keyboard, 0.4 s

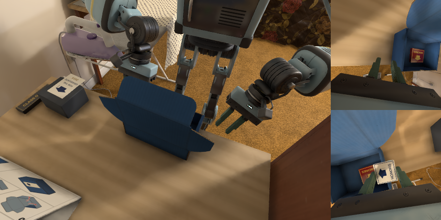R -83 446 418, -16 94 -29, -88 0 47, 55. L 208 473 322, -46 87 -17, -81 -34 49, 30. Base. Camera 565, 3 78 63, 100 -4 0

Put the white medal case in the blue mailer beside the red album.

R> d89 r2 s28 i2 q3 x7
